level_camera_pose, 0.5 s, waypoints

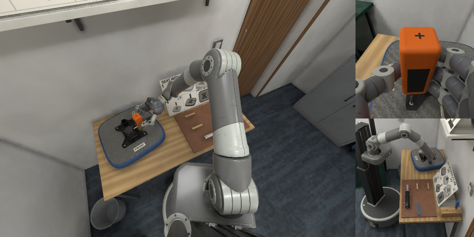R -228 696 427, -73 42 -53, -59 1 81, 35, tips 0 -29 174, 30 29 179, 0 30 178, -30 30 179. Base. Head 5 57. Camera 932, 0 84 54, 100 0 0
R443674357427542447441501581035t500500500i500500500m500500500r500500500 B500500500 E500500

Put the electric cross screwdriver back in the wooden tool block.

R443674357429542443437500578021t500525491i500483495m500483494r500481494
